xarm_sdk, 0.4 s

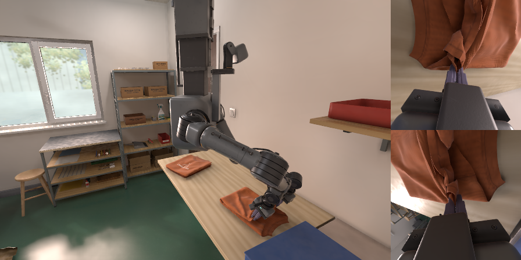R 335 -82 866, -33 29 -90, 67 -60 -44, 6. L 458 63 865, -30 26 -92, -68 61 40, 6. Base. Camera 269 -974 1587, -26 93 -27, 96 27 -2
right.set_servo_cartesian([335.0, -82.3, 865.9, -153.7, 0.3, 48.2])
right.set_gripper_position(58)
left.set_servo_cartesian([458.2, 62.6, 864.5, 156.6, -0.1, -131.8])
left.set_gripper_position(56)
base.move(0.0, 0.0, 0.0)

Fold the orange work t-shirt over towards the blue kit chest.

right.set_servo_cartesian([342.0, -93.7, 853.1, -146.4, 0.3, 48.2])
right.set_gripper_position(46)
left.set_servo_cartesian([470.5, 55.8, 853.7, 152.6, -0.1, -131.7])
left.set_gripper_position(46)
